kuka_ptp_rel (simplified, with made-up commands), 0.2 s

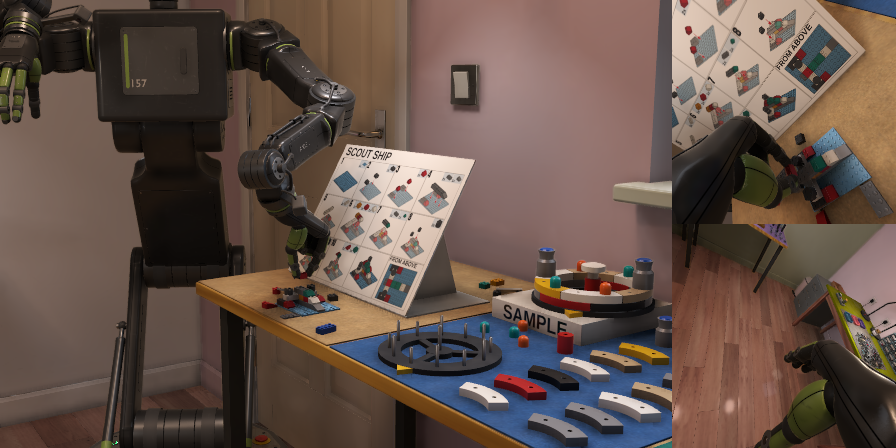R joints 75 43 -57 117 -125 99 -120, 493 -166 352, 0 0 -100, 100 0 0, 96, tips 15 -12 123, 21 106 124, 4 106 125, -13 107 122, -28 104 102. L joints 62 30 -80 59 66 -112 146, 465 306 65, -21 -16 -96, 54 -84 2, 3, tips 16 -34 124, 15 -60 126, 7 -44 64, -10 -42 57, -22 -41 52. Torso joints 474. Base. Camera 1983 328 416, -98 2 -17, 3 100 -1

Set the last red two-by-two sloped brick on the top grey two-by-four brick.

L: PTP_REL {A1 -0.33, A2 -1.73, A3 -0.08, A4 -2.46, A5 -0.03, A6 -0.18, A7 -0.01}
L: GRIP(0.0)
L: SET_thumb({thumb_x -0.1, thumb_y 2.0, thumb_z 1.0})
L: SET_index({index_x -0.7, index_y -1.8, index_z 1.0})
L: SET_middle({middle_x 0.0, middle_y -1.0, middle_z -0.7})
L: SET_ring({ring_x 0.2, ring_y -1.2, ring_z -0.2})
